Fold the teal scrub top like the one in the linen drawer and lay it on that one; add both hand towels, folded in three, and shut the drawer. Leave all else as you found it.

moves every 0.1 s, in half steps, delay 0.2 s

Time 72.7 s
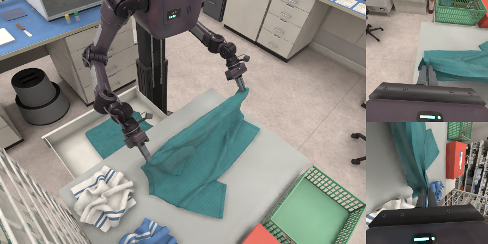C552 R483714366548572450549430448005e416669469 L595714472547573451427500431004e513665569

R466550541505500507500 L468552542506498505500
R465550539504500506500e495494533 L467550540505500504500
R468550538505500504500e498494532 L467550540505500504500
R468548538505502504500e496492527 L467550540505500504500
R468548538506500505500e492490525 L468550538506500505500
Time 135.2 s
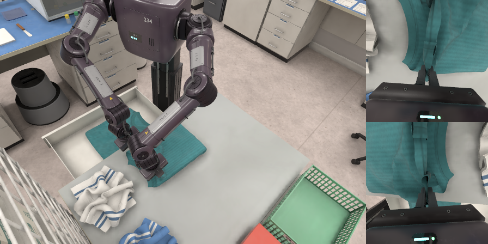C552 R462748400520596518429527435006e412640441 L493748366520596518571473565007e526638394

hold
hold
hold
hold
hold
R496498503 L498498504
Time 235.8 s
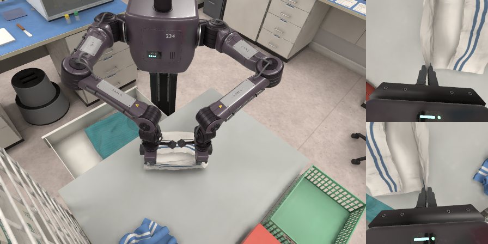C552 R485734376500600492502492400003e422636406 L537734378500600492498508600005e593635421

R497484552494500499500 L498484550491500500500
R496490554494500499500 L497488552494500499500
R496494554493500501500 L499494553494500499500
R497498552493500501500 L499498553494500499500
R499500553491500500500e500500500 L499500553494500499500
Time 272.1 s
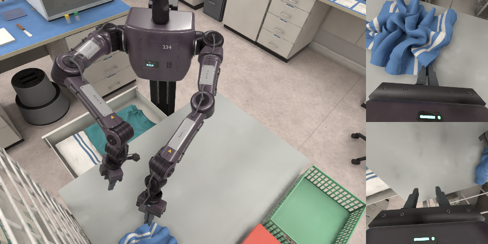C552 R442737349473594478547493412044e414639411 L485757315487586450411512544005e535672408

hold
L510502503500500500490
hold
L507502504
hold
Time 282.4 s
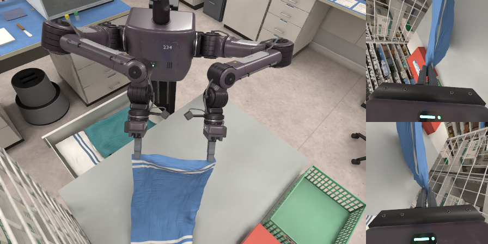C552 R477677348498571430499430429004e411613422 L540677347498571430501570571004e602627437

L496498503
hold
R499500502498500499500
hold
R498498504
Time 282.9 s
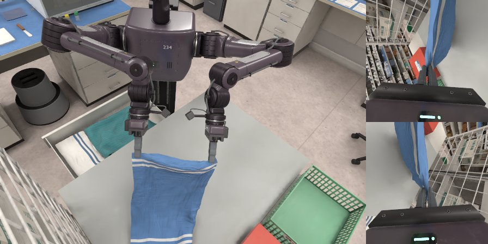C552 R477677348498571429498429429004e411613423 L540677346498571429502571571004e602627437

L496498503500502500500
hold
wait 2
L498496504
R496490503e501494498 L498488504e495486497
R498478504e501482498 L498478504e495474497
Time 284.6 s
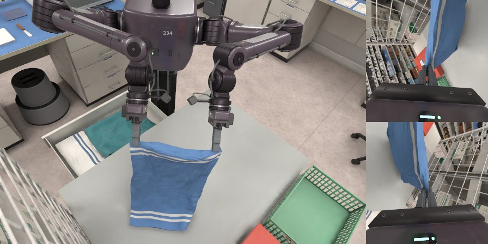C552 R477656349498571429498429429004e411592423 L540656346497571429502571571004e602606438

R498458504e501464498 L496460503e496462494
R499458502e502462496 L496458503e496460494
R499458502e502460496 L498456504e495458496
R498458504e501462498 L498456504e495458496
R498460504e501464498 L498458504e495460496
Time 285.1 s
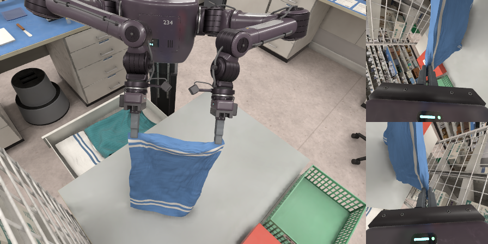C552 R477645348498571429498429429004e411581423 L540645346497571429502571571004e602595438

R496460503e501464498 L498460504e496462494
R496460503e501464498 L496460503e496462494
R496460503e501464498 L496460503e496460494
R498464504e502464496 L498462504e496460494
R498472504e501468494 L498470504e496464494
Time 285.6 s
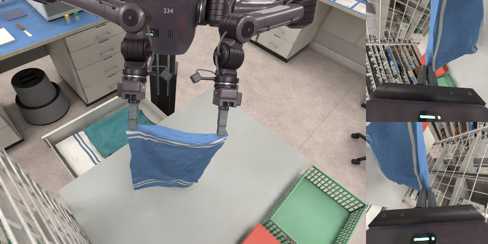C552 R477634348498571429498429429004e411570423 L540634346497571429502571571004e602584438

R498482504e500480496 L498482504e496478494
R496492503
hold
hold
hold
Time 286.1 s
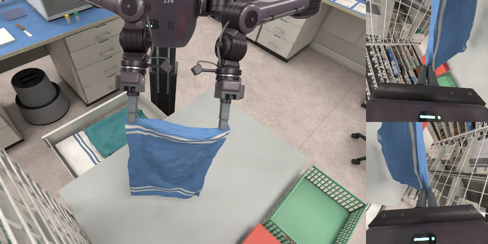C552 R477629349498571429498429429004e411565423 L540629346497571429502571571004e603579438

hold
hold
hold
hold
hold
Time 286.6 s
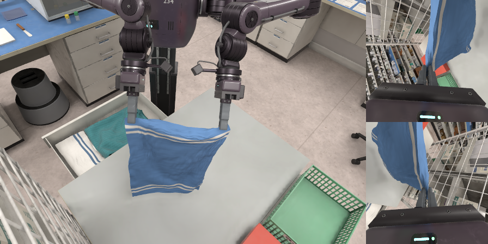C552 R477629349498571429498429429004e411565423 L540629346497571429502571571004e603579438

hold
hold
hold
hold
hold
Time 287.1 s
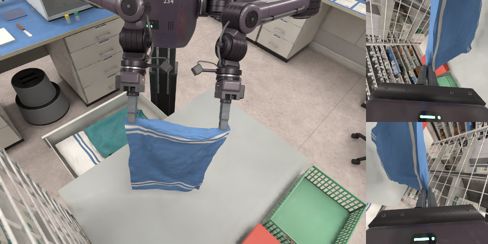C552 R477629348498571429498429429004e411565423 L540629346497571429502571571004e603579438

hold
hold
hold
hold
hold
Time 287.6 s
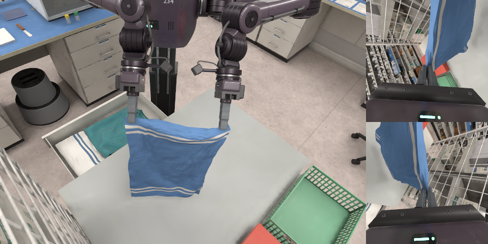C552 R477629348498571429498429429004e411565423 L540629346497571429502571571004e603579438

hold
hold
hold
hold
hold
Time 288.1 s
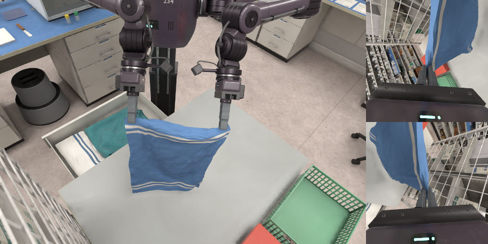C552 R477629348498571429498429429004e411565423 L540629346497571429502571571004e603579438

hold
hold
hold
hold
hold
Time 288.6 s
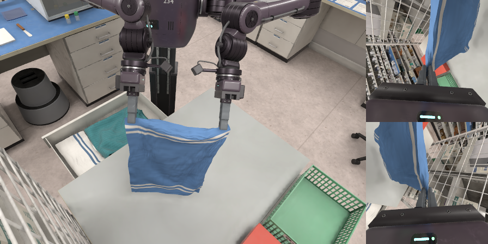C552 R477629348498571429498429429004e411565423 L540629346497571429502571571004e603579438

hold
hold
hold
hold
hold
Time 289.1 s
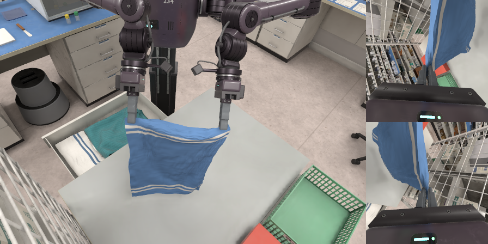C552 R477629348498571429498429429004e411565423 L540629346497571429502571571004e603579438

hold
hold
hold
hold
hold
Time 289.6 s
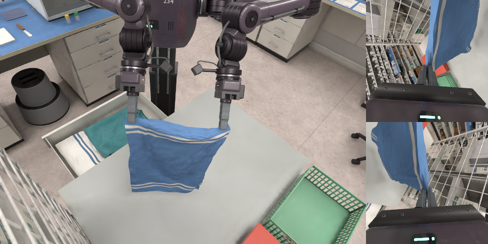C552 R477629348498571429498429429004e411565423 L540629346497571429502571571004e603579438

hold
hold
hold
hold
hold
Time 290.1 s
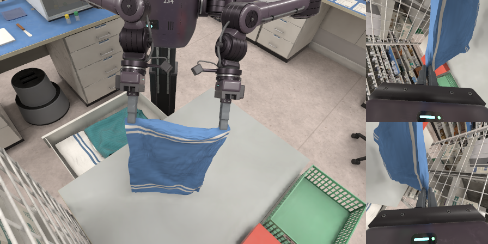C552 R477629348498571429498429429004e411565423 L540629346497571429502571571004e603579438

hold
hold
hold
hold
hold
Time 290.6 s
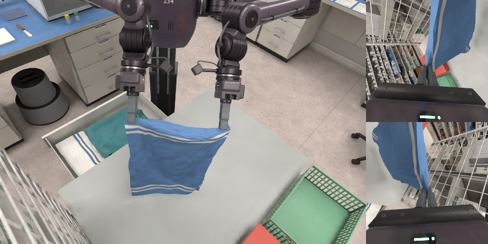C552 R477629348498571429498429429004e411565423 L540629346497571429502571571004e603579438

hold
hold
hold
hold
hold
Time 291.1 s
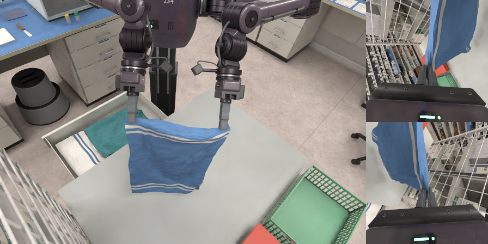C552 R477629348498571429498429429004e411565423 L540629346497571429502571571004e603579438

hold
hold
hold
hold
hold
hold
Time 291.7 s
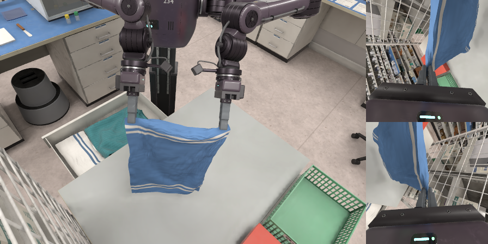C552 R477629348498571429498429429004e411565423 L540629346497571429502571571004e603579438

hold
hold
hold
R495500491 L497500492
R494502479 L499502479
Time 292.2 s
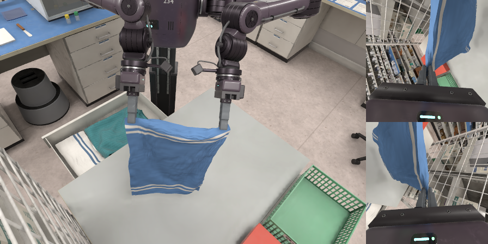C552 R477629348498571429498429429004e411565423 L540629346497571429502571571004e603579438

R492506471 L499506470
R491510469 L497508470
R492512476499500497500 L498512477499500497500
R494514486 L498512486
R495514496 L497514496
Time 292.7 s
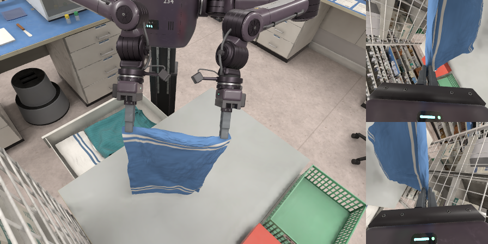C552 R476632341498571429498429429004e412567421 L540632339498571430502570571004e600579434

R497516505 L499518506
R498522513 L501522512
R498526517 L500524518
R498526521500502500500 L498526521
R498526526 L498526523
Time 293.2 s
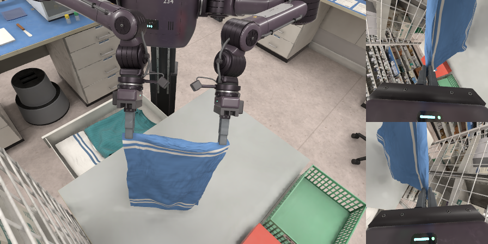C552 R476638341498571429498429429004e411570419 L540638340498571429502571571004e601582434

R497526530e501504498 L499524529503500499500e504504502
R498524532503500499500 L499524533e505502504
R499522538 L499524538503500499500
R499524542503500499500 L499524542
R499526542 L501524543
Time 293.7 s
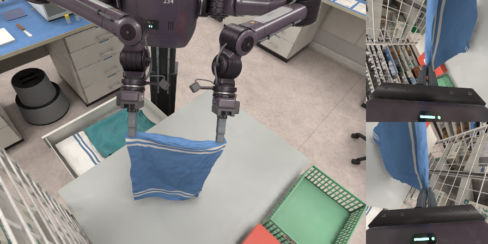C552 R476645349498572430497430428004e411571419 L540645347498572431502569572004e603584436

R499526542502500501500 L500524545503500499500
R499528544504502500500 L500528545504500500500
R500528545505502498500 L499530544505500498500
R499530547504500500500 L499530544505500498500
R499532548506500501500e507506495 L499530547507500499500
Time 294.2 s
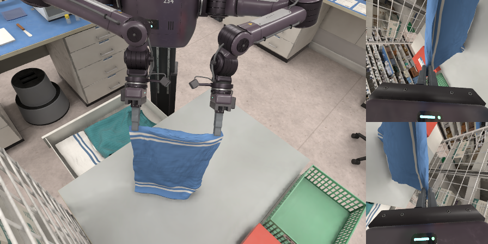C552 R477653360498574433497433426004e410573418 L541653359498574433502567574004e607587439

R499534548507500499500e510498498 L500532549507500499500
R500534549507500499500e517488502 L500534551507500499500e506504505
R501534552507502499500e519492498 L500534551507500499500
R500532549507502499500e512504493 L501532547507500499500
R498520530 L500520531
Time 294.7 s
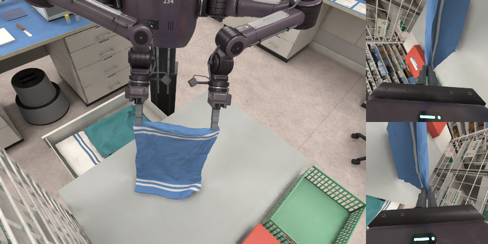C552 R477663373498578437497437422004e414572418 L541662371498578437502563578004e609590442

R497506512
L496500503
hold
hold
R498498504
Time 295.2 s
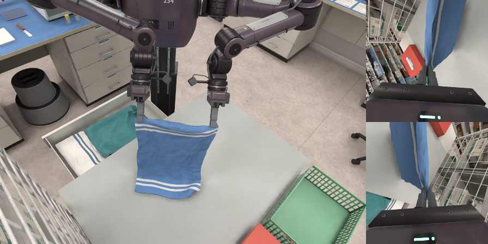C552 R477665377498579439497439421004e415573417 L541665375498579439502561579004e610591443

hold
R496498505
hold
hold
hold
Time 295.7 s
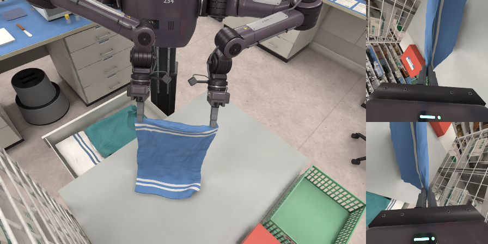C552 R477665377498579439497439421004e415573417 L541665375498579439502561579004e610591443

hold
hold
hold
hold
hold
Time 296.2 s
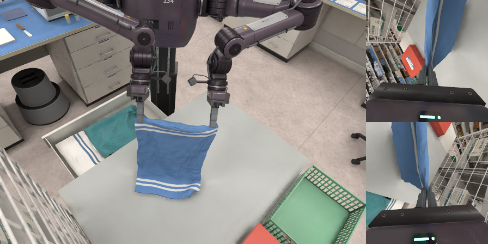C552 R477665377498579439497439421004e415573417 L541665375498579439502561579004e610591443

hold
hold
hold
hold
hold
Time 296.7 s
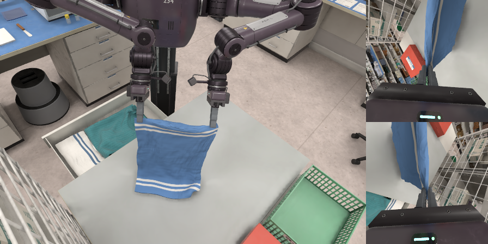C552 R477665377498579439497439421004e415573417 L541665375498579439502561579004e610591443

hold
hold
hold
hold
hold
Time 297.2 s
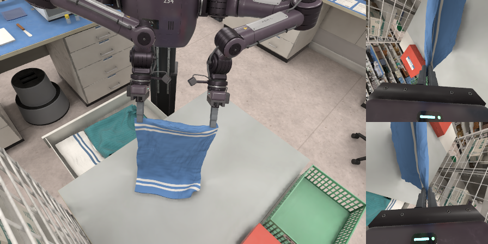C552 R477665377498579439497439421004e415573417 L541665375498579439502561579004e610591443

hold
hold
hold
hold
hold
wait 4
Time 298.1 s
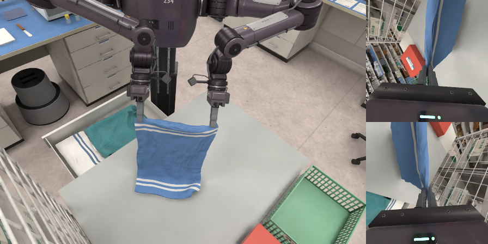C552 R477665377498579439497439421004e415573417 L541665375498579439502561579004e610591443

hold
R498508513504500500500 L498506513505500498500
R497516525509500500500 L498514526510500498500
R498524537513500500500 L498522537512500499500
R498528546516500499500 L498530546516500499500
R498532550516500499500 L498532550518500500500
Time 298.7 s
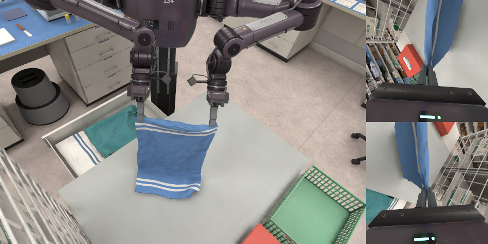C552 R477669381498583444497444417004e415574416 L541668379499583444502556583004e609591442

R498532550516500499500 L499530548516500499500
R499532548519500498500e497512496 L500532549517500497500
R499532548519500498500 L499532548519500498500
R496532549518500500500 L497532547518500500500
R498532550518500500500 L499530548516500499500e498504495
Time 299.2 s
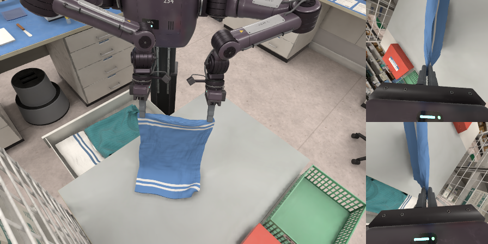C552 R477678394499591458497458410004e414578415 L541678392499591458503542591004e609593441

R500532551516500499500 L500530551516500499500e496502494
R499530553516500499500 L499530553516500499500e498502495
R498530555516500499500 L500530555516500499500
R498530555516500499500 L500530555517500497500
R498530555518500500500 L498530555519500498500
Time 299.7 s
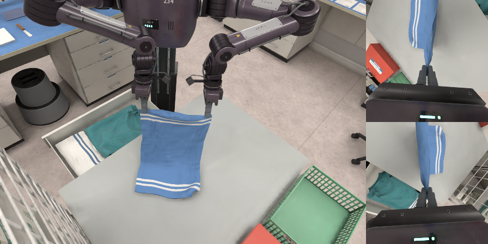C552 R477687408500596472497472404004e415584413 L541687406499596472503528596004e609595440

R499530553518500500500 L499530553518500500500
R500530549516500499500 L500530551516500499500
R499530547516500499500e504522495 L499530547516500499500
R498532541516500499500 L498532541516500499500
R498534537516500499500 L499532535516500499500
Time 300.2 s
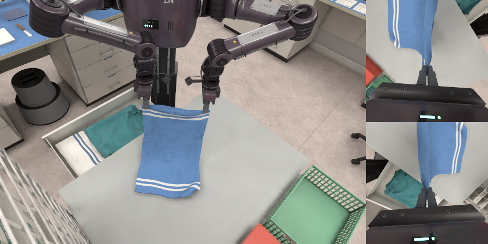C552 R477696422500599487497487401004e416591411 L541696420500599487503513599004e608598438

R498536530514500498500 L498534530513500500500
R497536525510500498500 L498536526509500500500e499528493
R498536521509500500500 L498538521509500500500e495530496
R498538521509500500500 L498538521509500500500
R500540518509500500500 L497540519507500499500
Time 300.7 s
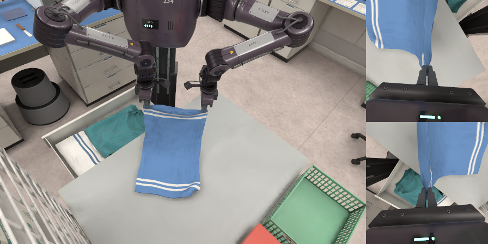C552 R477706429500600499497499400004e416599410 L541706427500600499503501600004e607604436

R497540514507500499500 L499540515507500499500
R497532512505500498500 L497532510507500499500
R496522507504500500500 L497520505504500500500
R498510504 L498508504
hold
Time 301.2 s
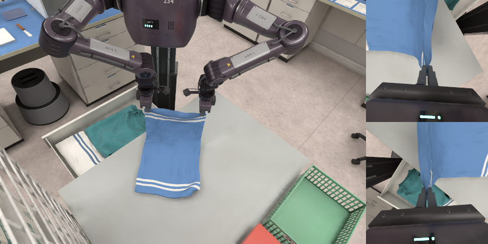C552 R477716432501600505497505400004e417607409 L541715430500600505503495600004e604609433

L500498504
hold
hold
hold
R497500501 L497500501
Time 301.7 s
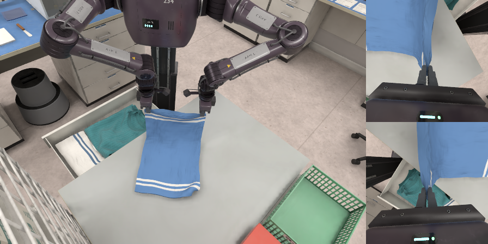C552 R477716432500600505497505400004e417607409 L541716430500600505503495600004e605609433

R497500501 L498500499
hold
hold
hold
R497508501504500500500 L497508501504500500500
R497518496509500500500 L496518498509500500500
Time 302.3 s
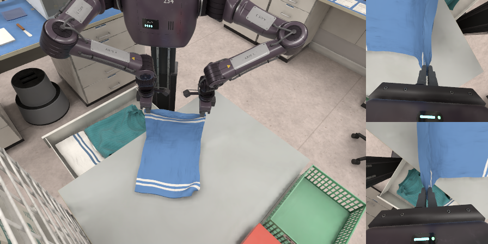C552 R477716432500600505497505400004e417607409 L541716430500600505503495600004e604609433

R495528491512500499500e497510501 L496526494512500499500
R495532488512500497500 L495530488513500500500
R495530487514500498500 L496530485513500500500
R496528485513500500500 L496528485512500499500
R496524480512500499500 L496524480512500499500e471506473
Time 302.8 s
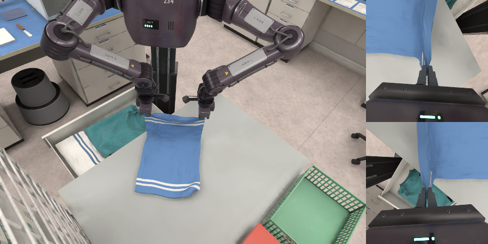C552 R476723430501599514497514401004e416611410 L541722428500599515503485599004e600613428

R495522478510500498500 L496522476512500499500
R495520473509500500500 L496520471510500498500
R496520471511500501500 L496520471510500498500
R497520470512500499500 L496520471509500500500
R496520471510500498500 L498520472509500500500
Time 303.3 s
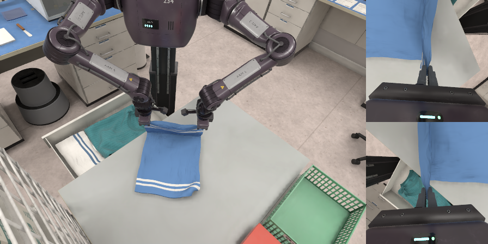C552 R476729423501597525497525403004e418615410 L540729420501597525503475597004e592615422

R495520473509500500500 L497520474509500500500
R497522474509500500500 L497520474509500500500
R497524474509500500500 L497522474510500498500
R497524474509500500500e522532504 L497524474510500498500
R496524476509500500500e523534507 L496524476509500500500
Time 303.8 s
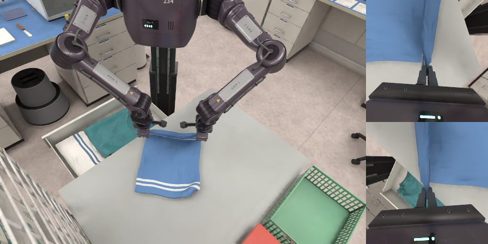C552 R475736414502594534497534406004e423619410 L540736412501594533503467594004e584620417

R497524479510500498500 L497526479509500500500
R497526479509500500500 L497526479509500500500
R497528479509500500500e541540511 L499526479510500498500
R498528481509500500500e547544514 L499526479510500498500
R497530483509500500500e557542519 L498530481507500499500
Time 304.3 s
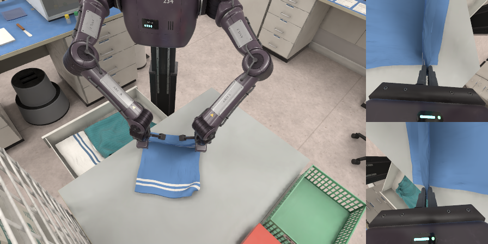C552 R475743407502591542497542409004e432629412 L539743405501591542503458591004e572626413

R497530483507500499500 L498530481507500499500
R497530488507500499500 L500528487507500499500
R496524489506500501500 L500522491507500499500e440542509
R499512493 L498516495
R501502498500500500500
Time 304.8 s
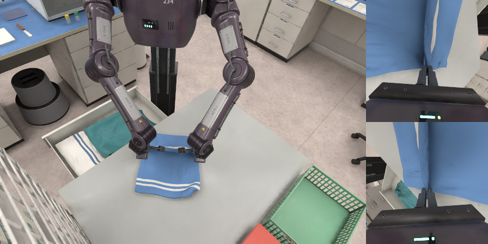C552 R475752402502587549497549413004e448640418 L539751399502587549502451587004e558636412

hold
L500498504
hold
hold
hold
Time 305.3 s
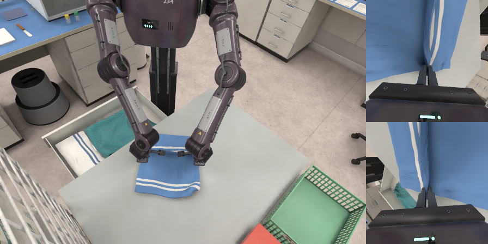C552 R475753400502587550497550413004e451641420 L539753399502587550502450587004e555637413

L502498505
R496494509 L503496508
hold
R496496507
hold
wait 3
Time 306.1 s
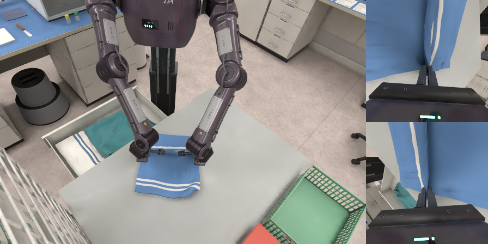C552 R475753401502587550497550413004e450641419 L539753399502587550502450587004e556637413

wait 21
R496496500 L498498499
R495496496 L499498493
R498496495 L499498493
R497496496 L500498496
R497496501
R497498505498500499512 L500498504500500500512
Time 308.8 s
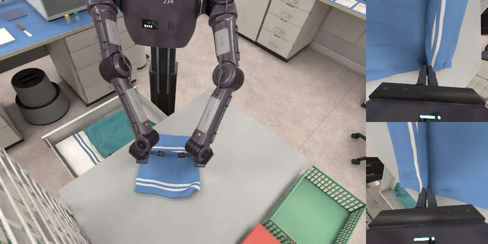C552 R475753399502587550497550413004e453642421 L539753397502587550502450587004e553638413

R494502504489500499500 L501502503488500501500
R494504499479500501526 L501502498478500500526
R495498491474500503500 L500498491473500500500
R498494486473500500500 L498498486473500500500
R499498479476500499500 L497500479477500502500
